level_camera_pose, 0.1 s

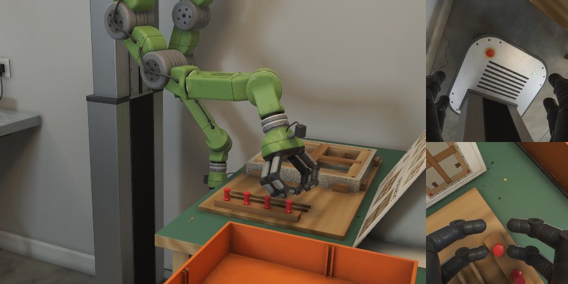R 189 413 1033, 28 85 -45, -86 1 -51, 23, tips 18 -19 131, 18 19 130, -18 19 131, -18 -20 130. L 27 737 1668, -2 98 -18, 2 -18 -98, 126, tips 18 74 147, 18 -74 147, -18 -74 147, -18 74 147. Base. Camera 1308, 1 28 96, 100 -2 0
R547603508528585455414501449023t500500500i500500500m500500500r500500500 L507684667498598482502482402126t500500500i500500500m500500500r500500500 B500500500

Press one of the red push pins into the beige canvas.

R547606508528585455414501449023i500500499m500501500r500500499
